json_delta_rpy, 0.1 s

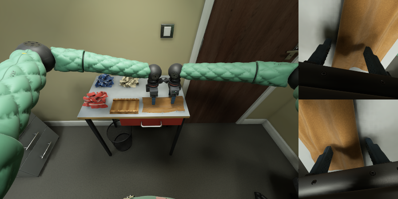R 726 -151 827, 0 0 -100, 100 7 0, 70. L 717 -26 827, 0 0 -100, -100 -7 0, 70. Base. Head 0 46. Camera 146 -2 1420, 69 0 -73, 0 -100 0

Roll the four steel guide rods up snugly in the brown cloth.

{"right": {"position": {"x": 0.0, "y": -0.3, "z": -4.0}}, "left": {"position": {"x": -0.1, "y": 0.2, "z": -3.9}}}
